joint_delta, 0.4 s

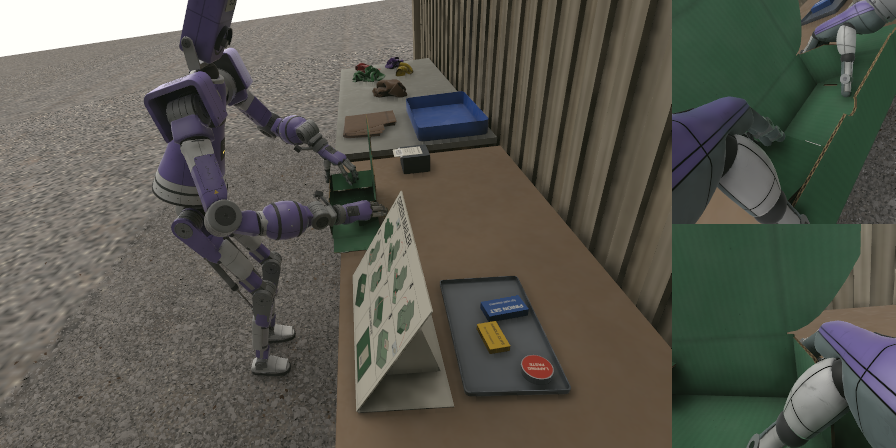R joints 32 36 -37 88 49 -8 33, 524 -112 805, 29 68 -67, 95 -11 30, 96, tips 27 -13 123, 21 97 126, 4 106 125, -13 107 122. L joints 37 40 -45 121 22 -58 24, 426 75 849, 12 -6 -99, -83 54 -13, 96, tips 16 12 123, 22 -103 125, 4 -108 125, -13 -109 121. Torso joints 471. Base. Camera 542 -1317 1532, -9 84 -53, 99 3 -13

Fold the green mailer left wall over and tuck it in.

R493487493478482534479490t473509500i501495501m501500500r500500500 L572585453449733601294500t499500500i499497499m501503501r500505501 T499 B500500500
